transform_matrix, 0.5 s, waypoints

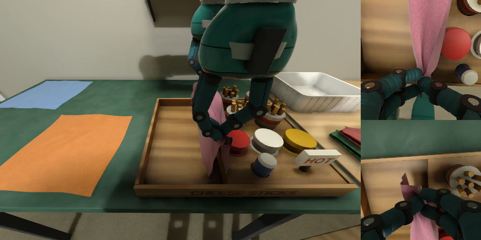R 541 -69 141, 1 0 -100, -1 -100 0, 0, tips 0 -5 143, 12 7 145, -12 6 145. L 339 -64 133, 1 0 -100, 0 -100 0, 0, tips 0 5 142, 12 -6 144, -12 -8 145. Base. Head 0 40. Camera 193 0 273, 76 0 -64, 0 -100 0
right matrix: 1.000 -0.009 0.009 0.541 -0.009 -1.000 -0.004 -0.069 0.009 0.004 -1.000 0.141; gripper: 0.000; thumb: 0.000 -0.005 0.143; index: 0.012 0.007 0.145; middle: -0.012 0.006 0.145
left matrix: 1.000 -0.002 0.005 0.339 -0.002 -1.000 0.003 -0.064 0.005 -0.003 -1.000 0.133; gripper: 0.000; thumb: 0.000 0.005 0.142; index: 0.012 -0.006 0.144; middle: -0.012 -0.008 0.145
base: 0.000 0.000 0.000
head: 0.001 0.700

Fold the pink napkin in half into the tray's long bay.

right matrix: 1.000 -0.010 0.009 0.540 -0.010 -1.000 -0.004 -0.087 0.009 0.004 -1.000 0.137; thumb: 0.000 0.005 0.138; index: 0.012 -0.002 0.141; middle: -0.012 -0.003 0.141
left matrix: 1.000 -0.004 0.008 0.339 -0.004 -1.000 0.000 -0.085 0.008 0.000 -1.000 0.128; thumb: 0.000 -0.005 0.137; index: 0.012 0.000 0.141; middle: -0.012 0.000 0.142
head: -0.001 0.700
